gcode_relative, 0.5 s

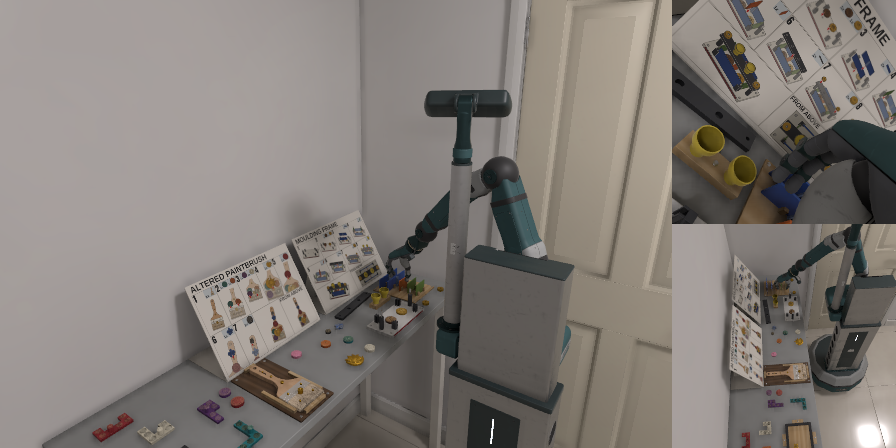R 180 494 114, 12 0 -99, 9 100 1, 49, tips 15 16 125, 24 79 126, 6 80 125. Base. Camera -1174 -308 870, 73 59 -33, 62 -78 -3

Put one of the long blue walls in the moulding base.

G91 G1 X86.9 Y63.1 Z-13.2 A-1.1 B-8.3 C4.6 S23.5
M100 (thumb) -0.1 8.7 0.2
M100 (index) 0.0 -9.1 0.3
M100 (middle) 0.0 -10.9 0.2
